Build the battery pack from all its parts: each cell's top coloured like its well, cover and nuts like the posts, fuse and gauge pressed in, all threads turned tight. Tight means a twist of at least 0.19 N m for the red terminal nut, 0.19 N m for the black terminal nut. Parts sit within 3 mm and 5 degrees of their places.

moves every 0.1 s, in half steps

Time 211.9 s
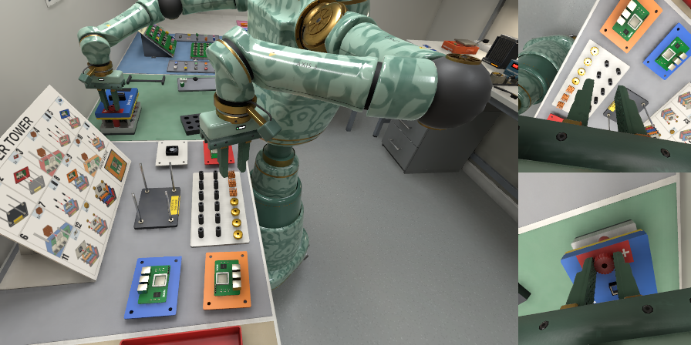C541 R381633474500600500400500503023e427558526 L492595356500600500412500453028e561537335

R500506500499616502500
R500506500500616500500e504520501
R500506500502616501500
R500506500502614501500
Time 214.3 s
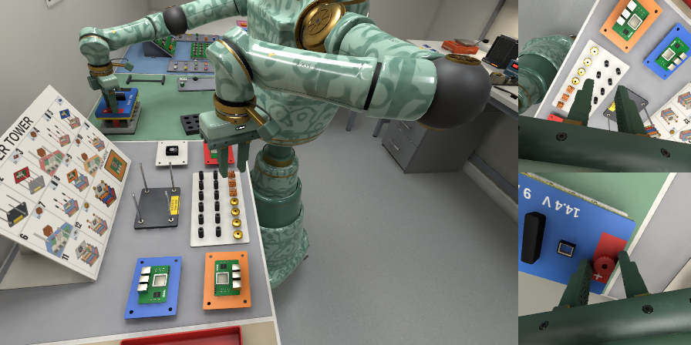C541 R381634473500600501569501428034e431571526 L492595356500600500412500453028e562537335

hold
hold
R502498501500492500500
R502500501500456500500
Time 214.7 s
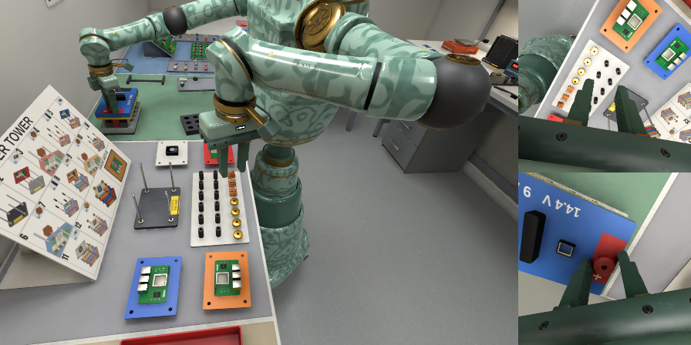C541 R381634473500600501573501432034e431572526 L492595356500600500412500453028e562537335

R499500502500418500500
R500498500500398500500
R500498500500392500500
R502498501501392498500
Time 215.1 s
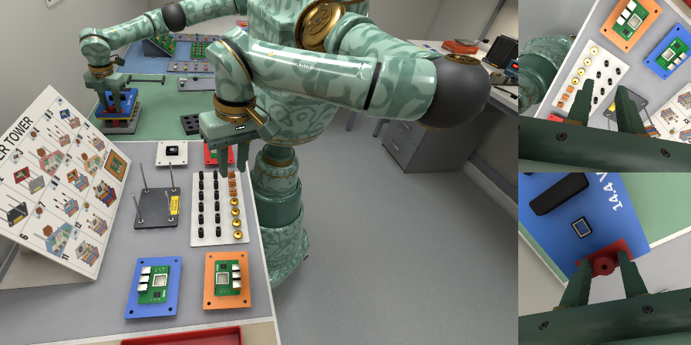C541 R381634473499600501600501499034e430569526 L492595356500600500412500453028e562537335

R501498503501392498500
R499500502500392500500
R500500500498392499500
R500500500499394497500
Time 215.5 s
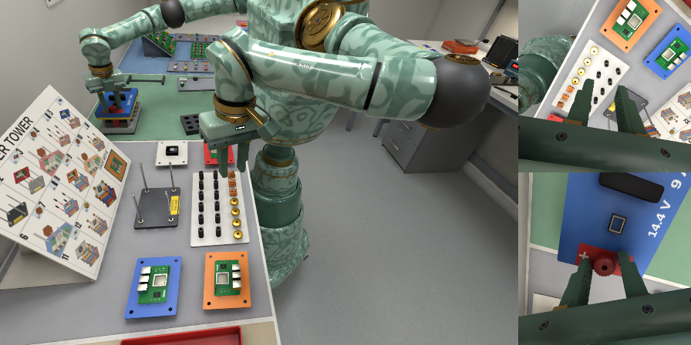C541 R381634474500600500571500570034e429566527 L492595356500600500412500453028e562537335

R500498500501394498500
R502498501500392500500
R502498501500392500500
R500498500500392500500
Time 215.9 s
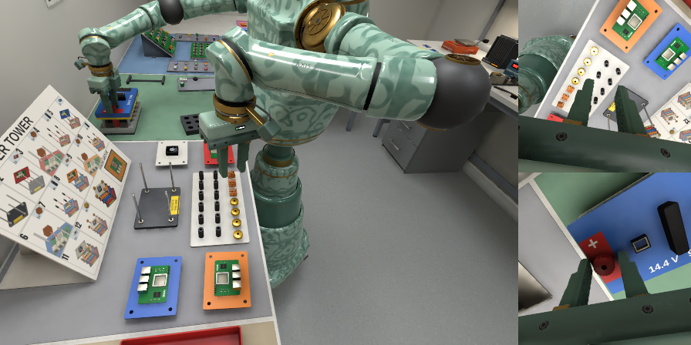C541 R381634474499600501501499600034e428562526 L492595356500600500412500453028e562537335

R500500500500392500500
R500500500498392499500
R502500501499392497500
R500498500501392498500
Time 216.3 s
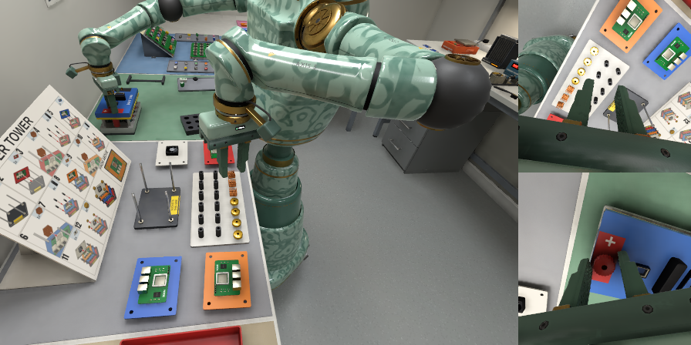C541 R381634474500600501430499571034e427560526 L492595356500600500412500453028e562537335

R500498500500394500500
R500498500500394500500
R502498501500392500500
R502500501501392498500
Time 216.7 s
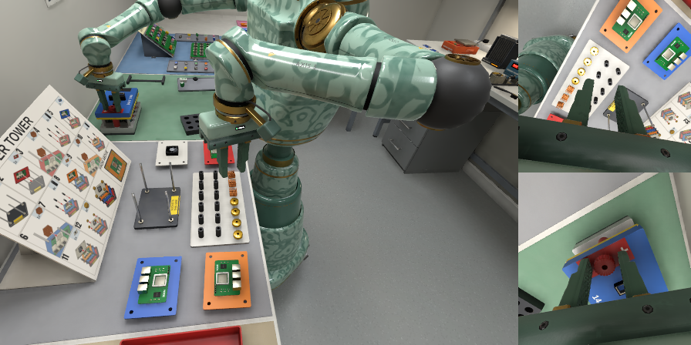C541 R381634473499600501400499501034e427558526 L492595356500600500412500453028e562537335

R501500503501392498500
R500498500499392497500
R500498500498394499500
R500500500500392500500
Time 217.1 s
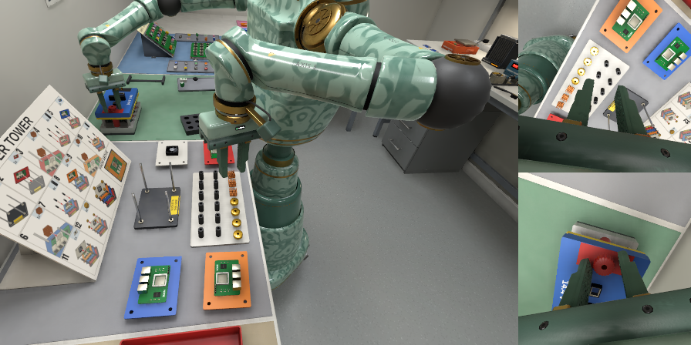C541 R381634473499600500428500430034e426556525 L492595356500600500412500453028e562537335

R501500503500392500500
R500498500501392498500
R500498500501400498500
R500498500500436500500
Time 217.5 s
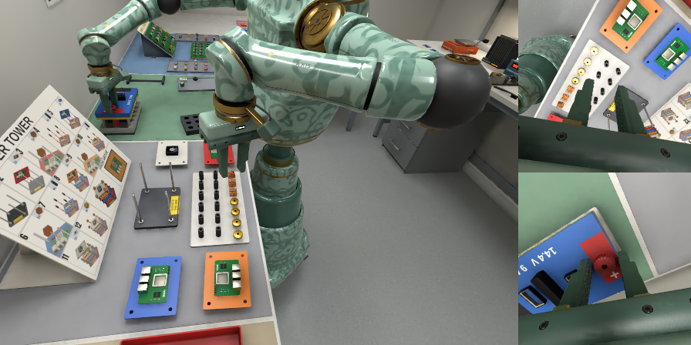C541 R381634474499600501494501400034e426554524 L492595356500600500412500453028e562537335

R502500501
hold
hold
R500500500500500500494
hold
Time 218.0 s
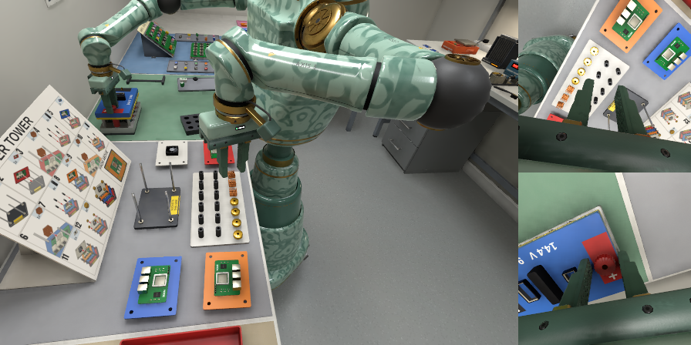C541 R381634474499600501498501400027e426554524 L492595356500600500412500453028e562537335

R500498500500500500494
R502498501
R502498501500500500494
hold
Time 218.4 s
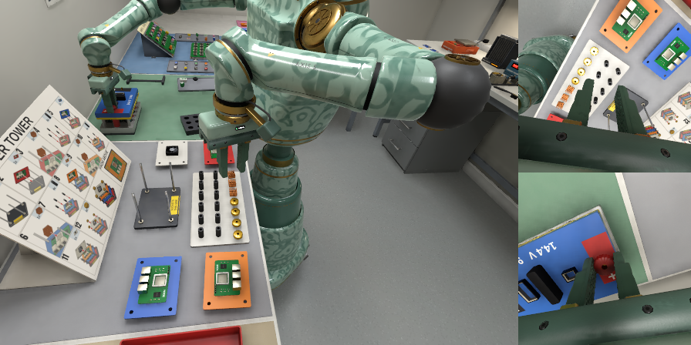C541 R381634474499600501498501400023e426554524 L492595356500600500412500453028e562537335

R502498501500524500494
R502498501500566500500e503512503
R502498501500596500500
R502498501499606502500
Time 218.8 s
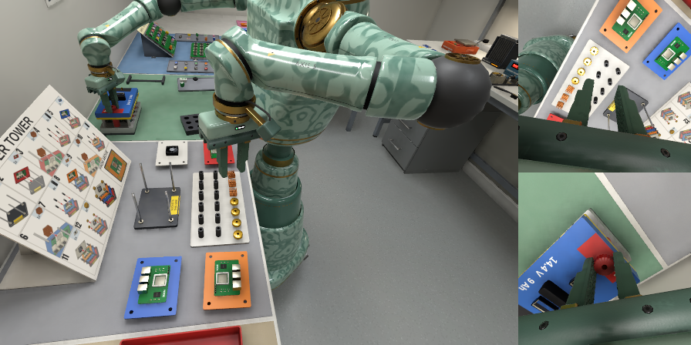C541 R381634474500600501459501409023e426556525 L492595356500600500412500453028e561537335

R502498501499608502500
R500498500500608500500
R500498500500608500500
R500498500499608502500
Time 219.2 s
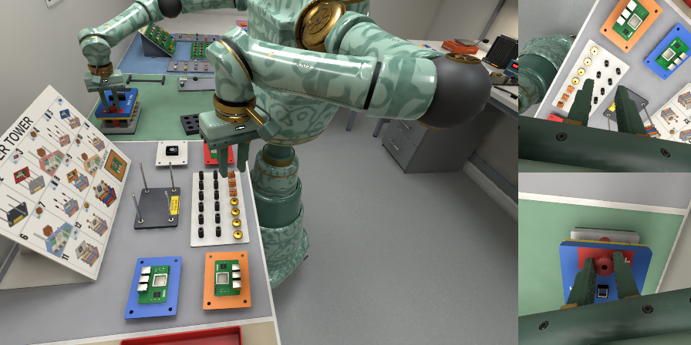C541 R381634474500600501407500464022e427557525 L492595356500600500412500453028e561537335

R500498500499608502500
R500498500499606502500
R500498500499608502500
R500498500501608503500
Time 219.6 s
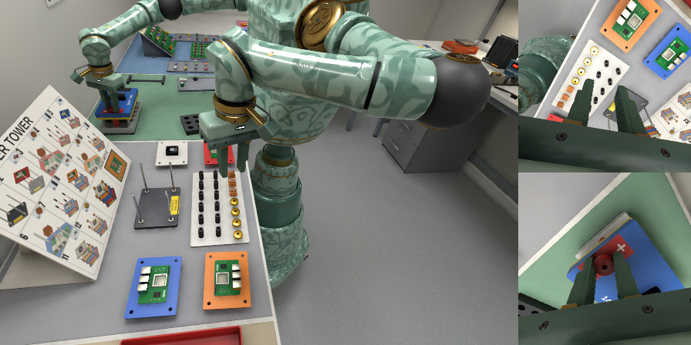C541 R381634474500600500409500541022e427559526 L492595356500600500412500453028e561537335

R500498500501608503500
R500498500501606503500
R500498500500608500500
R500498500500608500500
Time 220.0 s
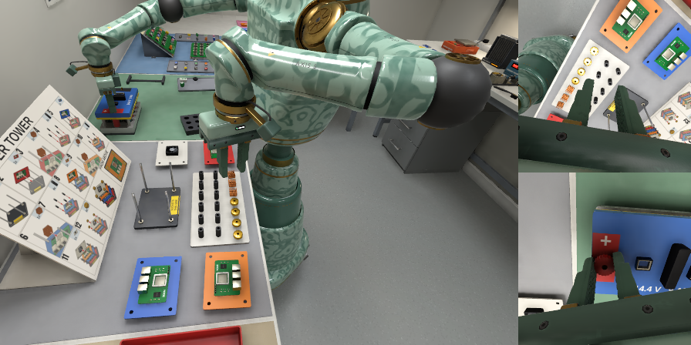C541 R381634474500600500464500593022e428561526 L492595356500600500412500453028e561537335

R500498500501608503500
R500498500501608503500
R500498500500608500500e504518501
R500498500500606500500
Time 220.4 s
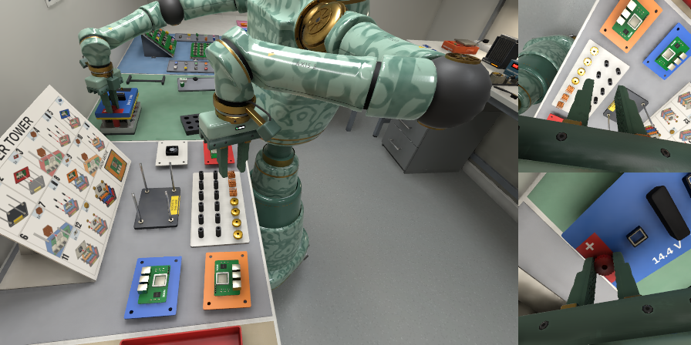C541 R381634473500600501541500591022e428564526 L492595356500600500412500453028e561537335

R500498500499608502500
R500498500499608502500
R500498500502608501500
R500498500502608501500
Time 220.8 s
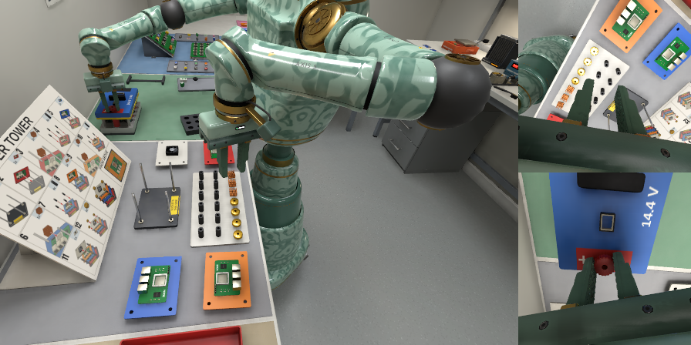C541 R381634473500600501593500536022e429567526 L492595356500600500412500453028e562537335

R500498500499608502500
R500498500499608502500
R500498500499606502500
R500498500499606502500
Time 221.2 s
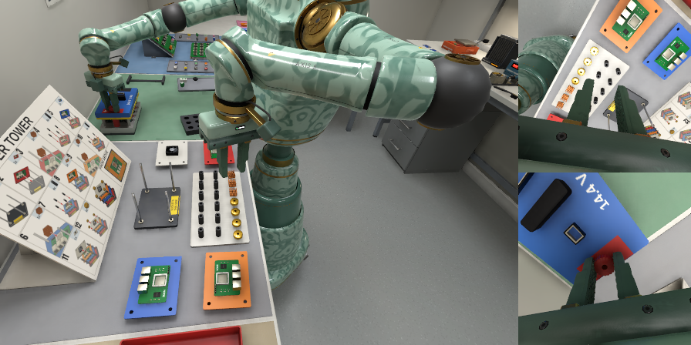C541 R381634473500600500591500459022e430569526 L492595356500600500412500453028e562537335

R500498500501584503500
R500498500502544501500
R500498500500512500500
hold
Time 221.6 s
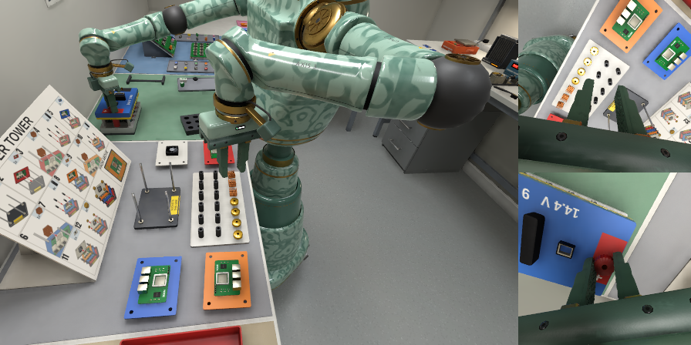C541 R381634473500600501569501428022e430571526 L492595356500600500412500453028e561537335

hold
R500498500500498500512
hold
R500498500500500500500
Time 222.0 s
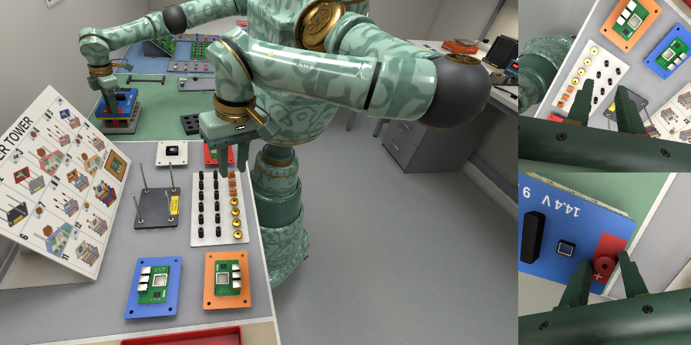C541 R381634473500600501569501428034e430571526 L492595356500600500412500453028e561537335

hold
R502500501500476500500
R502500501500434500500
R502498501500404500500
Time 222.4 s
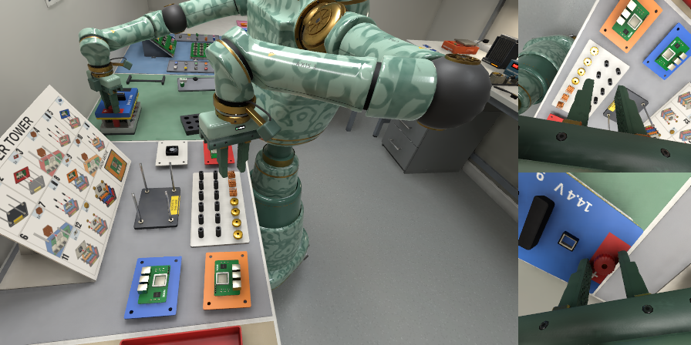C541 R381634473499600501588501452034e430570526 L492595356500600500412500453028e561537335

R501498503500394500500
R499498502500392500500
R500500500501394498500
R500500500501394498500
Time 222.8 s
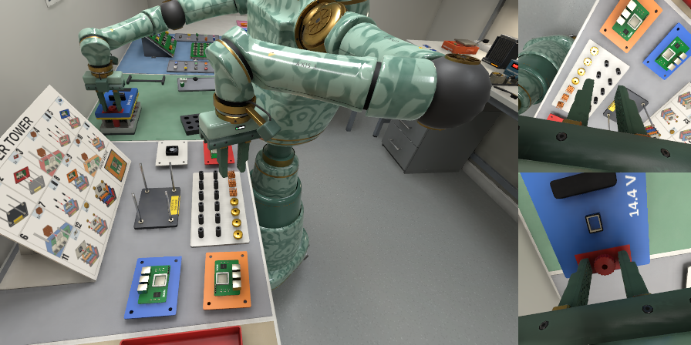C541 R381634473499600501596500528034e429567526 L492595356500600500412500453028e561537335

R500498500500392500500
R501498503498392499500
R501498503501392498500
R502500501501392498500
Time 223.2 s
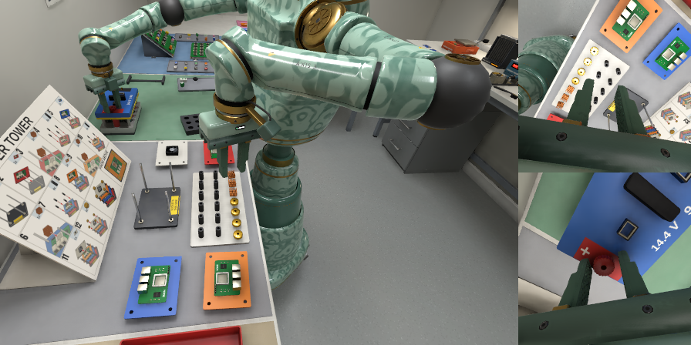C541 R381634474500600501548499588034e428564526 L492595356500600500412500453028e561537335

R501498498500392500500e498496499
R500500500498392499500
R499500502498392499500
R500498500500392500500
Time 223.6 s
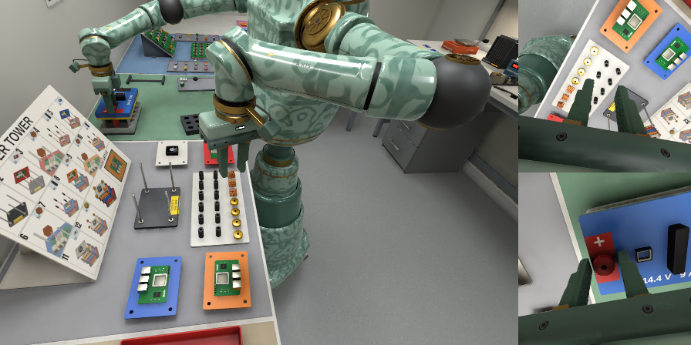C541 R381634474499600500472500596034e428562526 L492595356500600500412500453028e562537335

R500498500500392500500
R503500499501392498500
R502500501501394498500
R500498500500392500500
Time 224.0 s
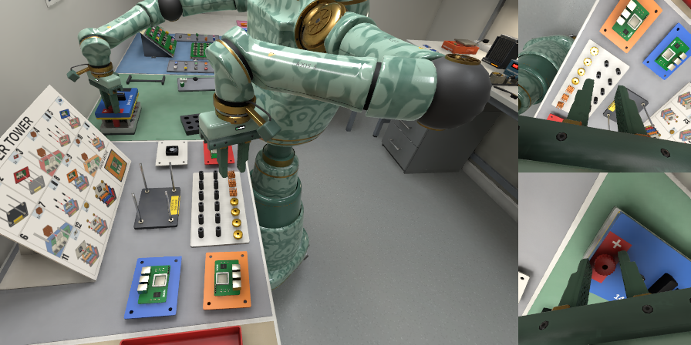C541 R381634473500600501412499548034e427559526 L492595356500600500412500453028e562537335

R499498502498392499500
R499498502501394498500
R500498500500394500500
R501500498500392500500
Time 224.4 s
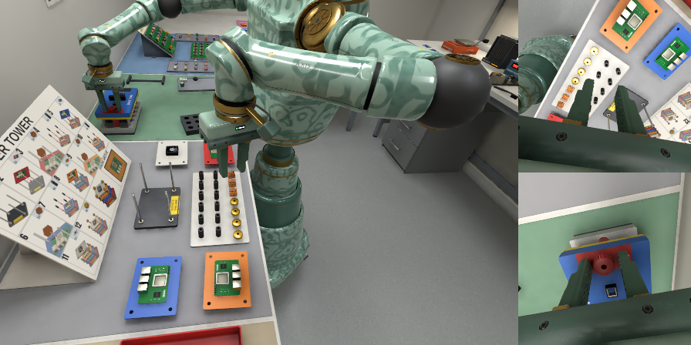C541 R381634473499600501404499472034e427557525 L492595356500600500412500453028e562537335

R502500501501392498500
R499498502501392498500
R500498500499392497500
R502500501498392499500
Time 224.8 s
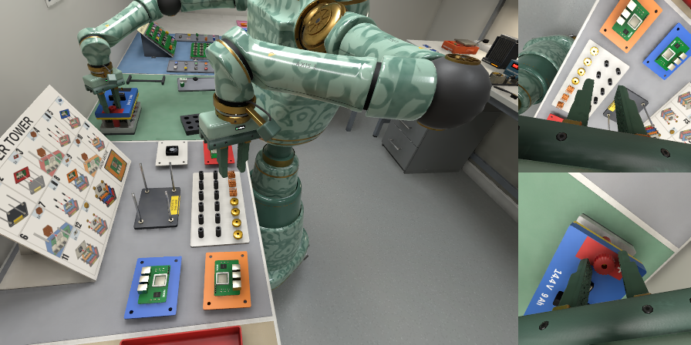C541 R381634473500600501452500413034e426555525 L492595356500600500412500453028e561537335

R502500501500392500500
R502498501500416500500
R500498500500458500500
R500500500500488500500
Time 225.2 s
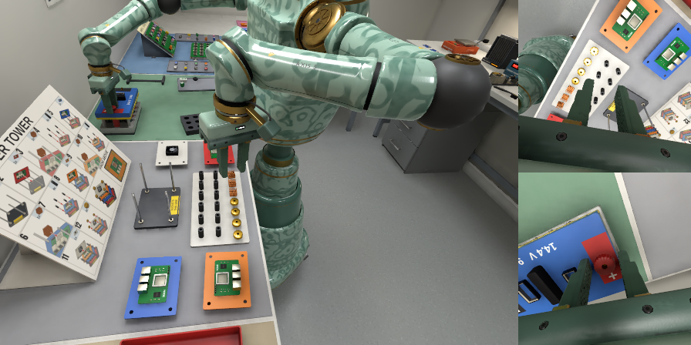C541 R381634474499600500498500400034e426554525 L492595356500600500412500453028e561537335

hold
hold
R502498501500500500494
hold
R499498502500500500494
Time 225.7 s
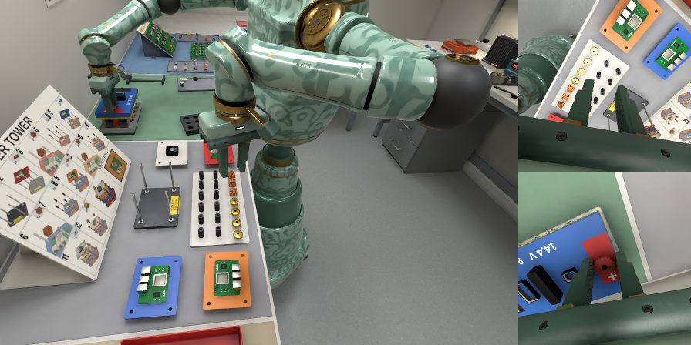C541 R381634473499600500498500400028e426554525 L492595356500600500412500453028e561537335

hold
R500500500500500500494
hold
hold
hold
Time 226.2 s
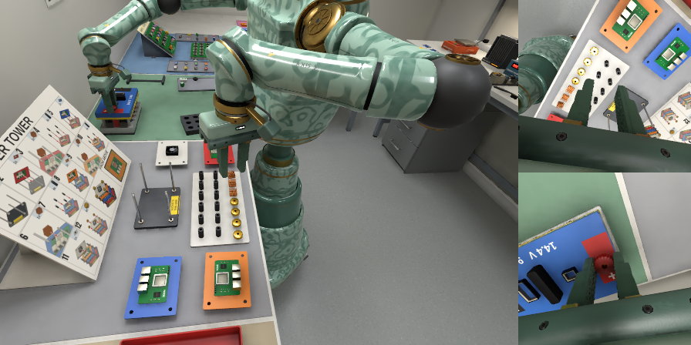C541 R381634474499600500498500400022e426554525 L492595356500600500412500453028e562537335

R502500501500524500494
R502500501500566500500
R502500501500596500500
R502500501500606500500
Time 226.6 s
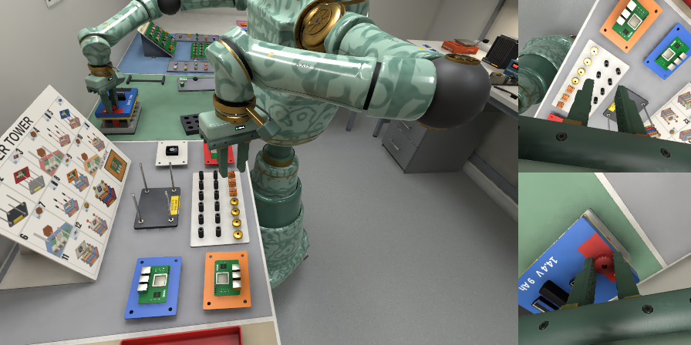C541 R381634474500600501459500409022e426555525 L492595356500600500412500453028e561537335

R502500501500608500500
R500500500500608500500
R500500500501608503500e503516503
R500500500501608503500
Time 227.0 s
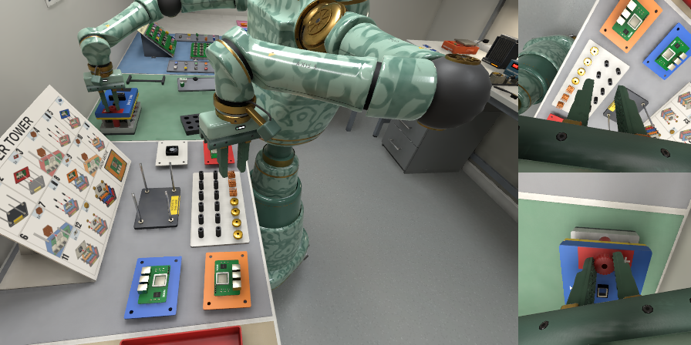C541 R381634474500600501407500464022e427557525 L492595356500600500412500453028e562537335

R500500500499608502500
R500500500499608502500
R500500500499608502500
R500500500499608502500
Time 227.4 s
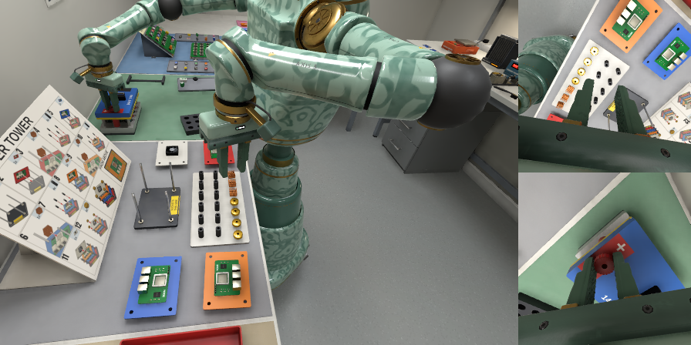C541 R381634474500600501409500541022e427559526 L492595356500600500412500453028e562537335

R500500500501608503500
R500500500501608503500
R500500500501608503500
R500500500501608503500
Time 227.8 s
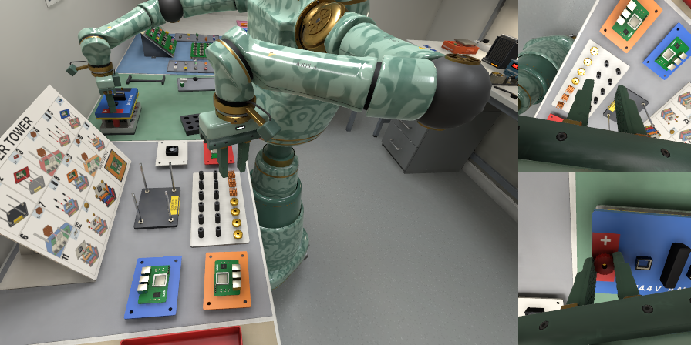C541 R381634474500600500465500594022e427561526 L492595356500600500412500453028e562537335

R500500500501606503500
R500500500500608500500
R500500500500608500500
R500500500499608502500
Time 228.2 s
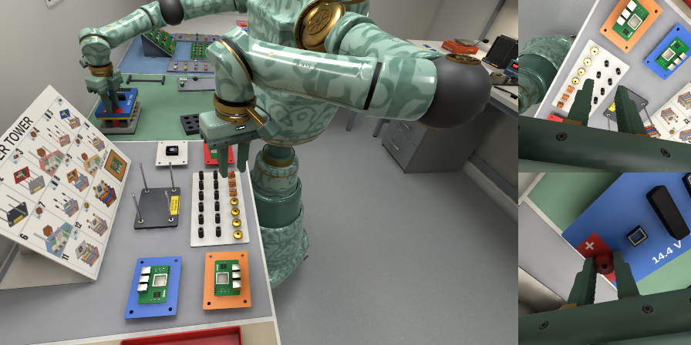C541 R381634473500600500541500591022e428563526 L492595356500600500412500453028e562537335

R499498502501608503500
R499498502502608501500
R499498502500608500500
R499498502499608502500e506522500
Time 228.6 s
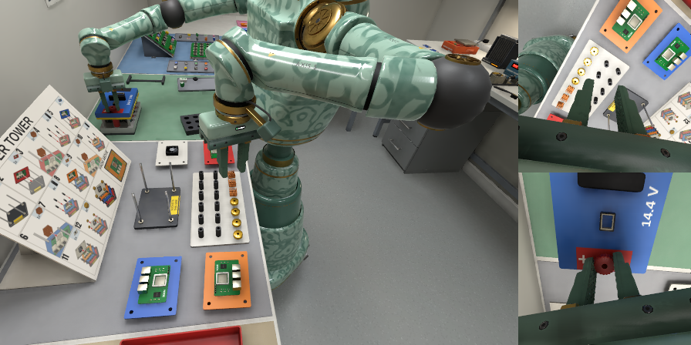C541 R381634473500600501593500536022e429566526 L492595356500600500412500453028e562537335

R499498502499610502500
R500498500500608500500
R500498500500608500500
R500498500501608503500
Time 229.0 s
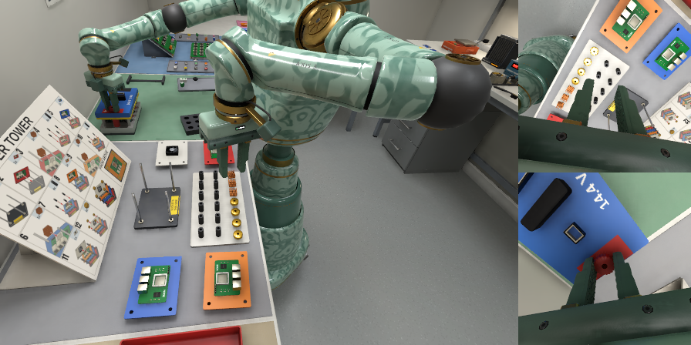C541 R381634473500600500591500459022e430570526 L492595356500600500412500453028e561537335

R501498503501584503500
R501498503500542500500
hold
hold
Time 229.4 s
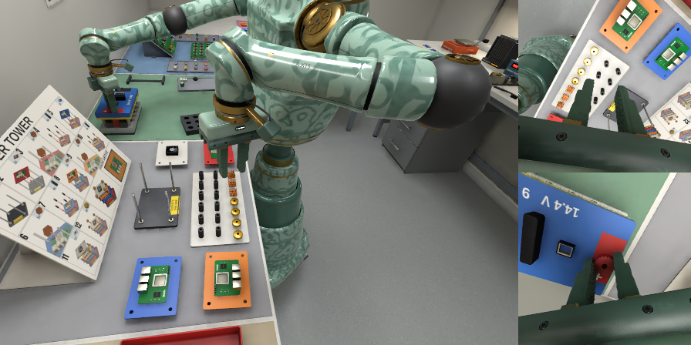C541 R381634473500600501569501428022e431571526 L492595356500600500412500453028e562537335

hold
R502498501500500500512
hold
hold
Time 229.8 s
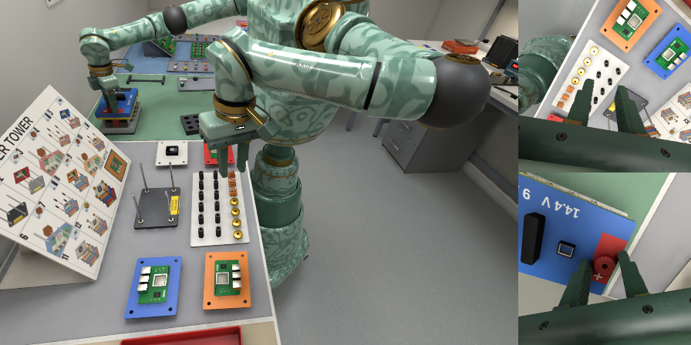C541 R381634474499600501569501427034e431571526 L492595356500600500412500453028e561537335

hold
R500500500500476500500
R500500500500434500500
R500500500500402500500
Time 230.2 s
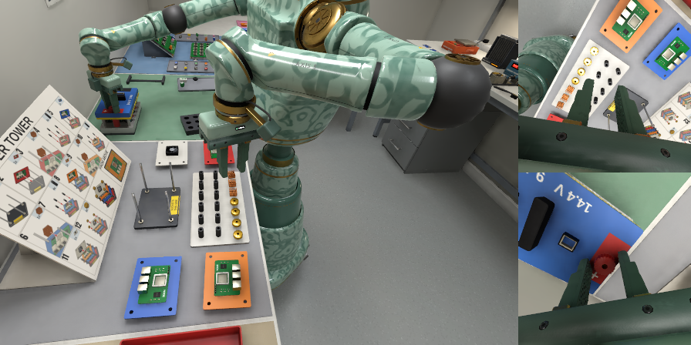C541 R381634473499600501588501452034e430570526 L492595356500600500412500453028e561537335

R500498500500394500500
R502498501501392498500
R502498501501392498500
R499500502500394500500
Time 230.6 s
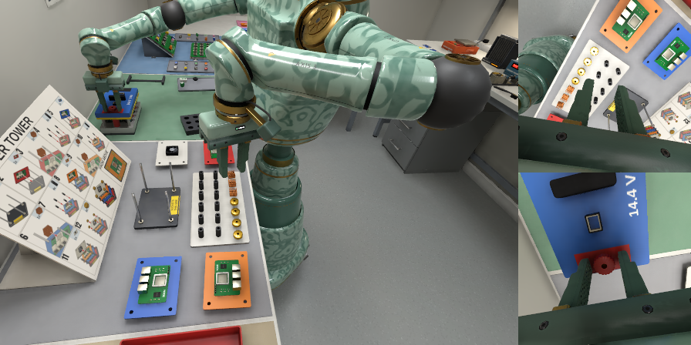C541 R381634473499600501596500528034e429567526 L492595356500600500412500453028e561537335

R499498502498394499500
R502500501499392497500
R500498500501392498500
R501498498500392500500
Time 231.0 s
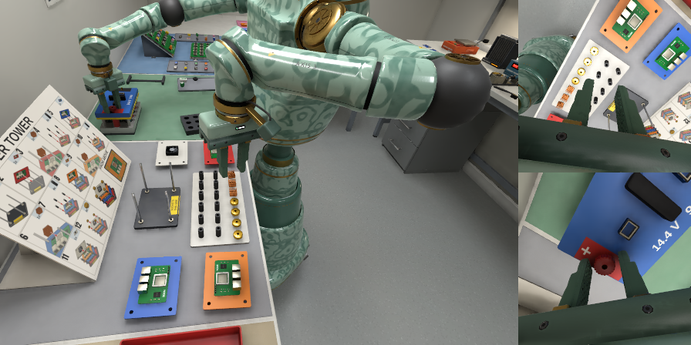C541 R381634474500600501548499588034e428564526 L492595356500600500412500453028e561537335

R500498500500392500500
R501500503500392500500
R502500501500394500500
R500498500498394499500
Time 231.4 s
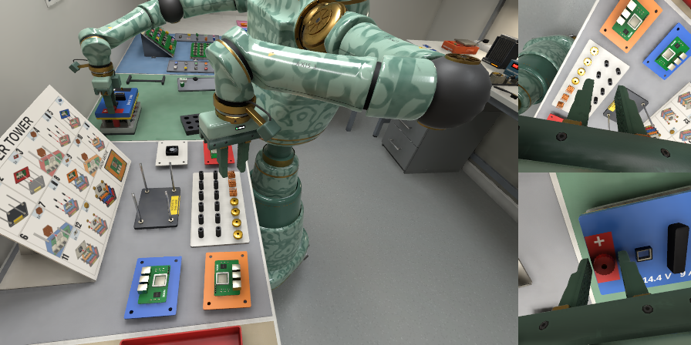C541 R381634474499600501472499596034e427561526 L492595356500600500412500453028e561537335

R500498500499392497500
R500500500501392498500
R500500500500392500500
R500498500500392500500
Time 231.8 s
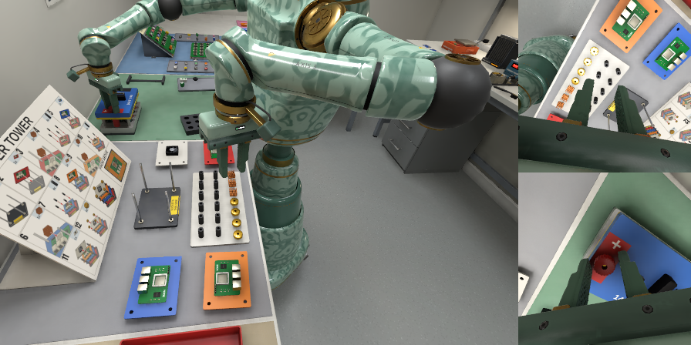C541 R381634473499600501412499548034e427559526 L492595356500600500412500453028e561537335

R502498501500392500500
R502498501500392500500
R499500502501392498500
R500500500501392498500
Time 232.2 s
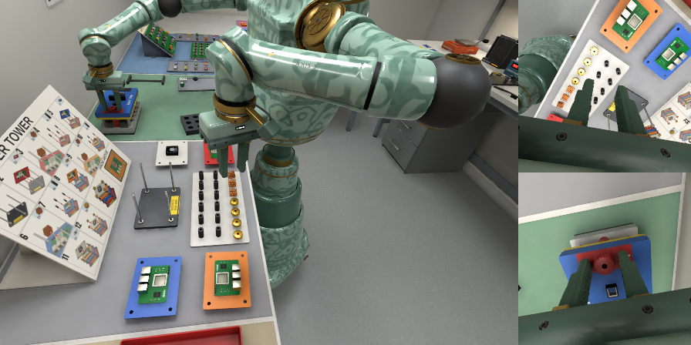C541 R381634474499600501404500472034e427557525 L492595356500600500412500453028e561537335

R500498500501392498500
R502498501499392497500
R502500501499394497500
R500500500500394500500
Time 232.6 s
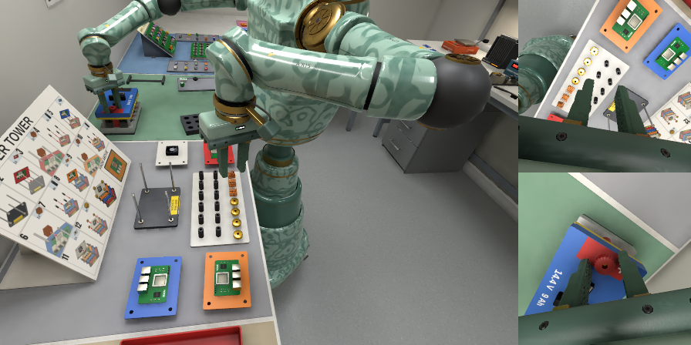C541 R381634474500600501452500412034e426555525 L492595356500600500412500453028e561537335

R500498500500392500500
R500498500500416500500
R502500501500456500500
R502500501
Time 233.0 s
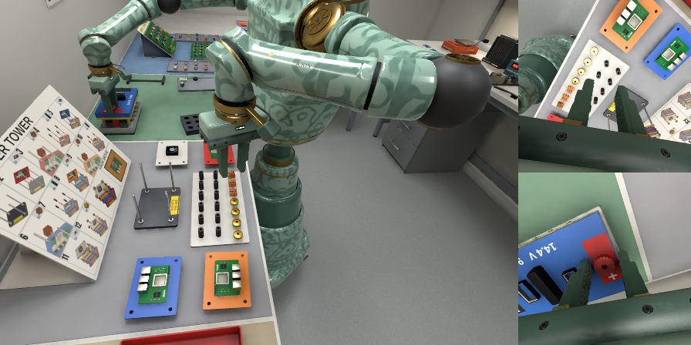C541 R381634474499600501498501400034e426554524 L492595356500600500412500453028e561537335

hold
hold
R500498500500500500494
hold
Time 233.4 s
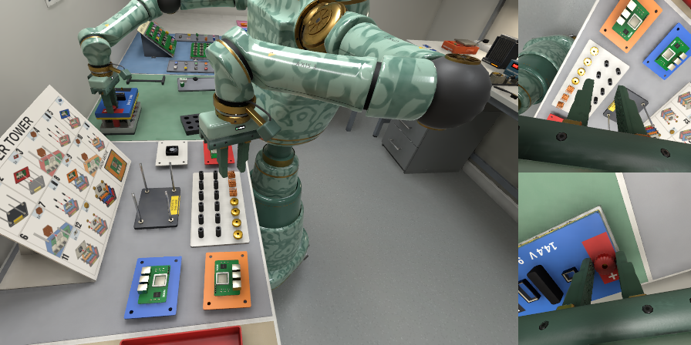C541 R381634474499600501498501400028e426554524 L492595356500600500412500453028e561537335

R500500500500500500494
hold
R502500501500500500494
hold
R502500501500500500494
